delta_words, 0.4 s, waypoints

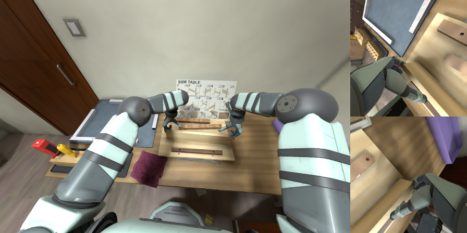R 287 575 364, -50 86 -10, 86 47 -20, 62, tips 13 -10 103, 13 91 103, 5 37 62, -9 34 56. L -19 573 400, 46 86 -23, 88 -47 1, 63, tips 13 10 103, 13 -95 101, 5 -37 63, -8 -33 56. Base. Head 6 48. Camera 718, -1 75 66, 100 2 0

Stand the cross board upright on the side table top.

R right 5 near 1 tipleft 1 close 6t500500500i500492502m500500500r500500500 L left 6 away 2 tipright 1 close 18t500500500i500520506m500500500r500500500 B500500500
